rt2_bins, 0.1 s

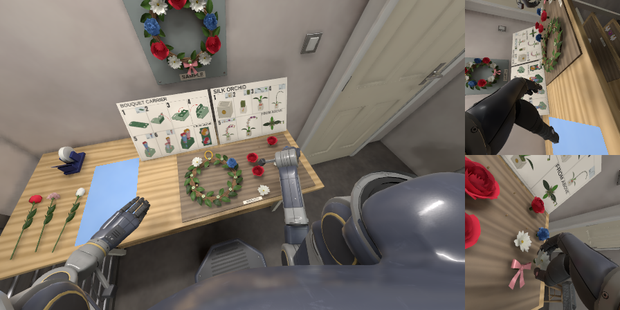R 410 -391 70, -17 -40 -90, 92 -39 1, 25, tips 15 27 124, 24 67 125, 6 66 124, -10 41 61, -22 40 55. L 324 290 135, 64 24 -73, -44 89 -9, 96, tips 15 12 123, 21 -106 124, 4 -106 125, -13 -107 122, -28 -104 102. Base. Head -15 55. Camera 101 -19 709, 55 -15 -82, -26 -97 0

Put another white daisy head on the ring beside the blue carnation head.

0 135 145 132 128 128 132 198 128 128 128 128 128 128 128 128 128 128 128 128 128 128 128 128 128 128 128 128 128 0 128 128 128 128 128 128 128 128 128 128 128 128 128 128 128 128 128 128 128 128
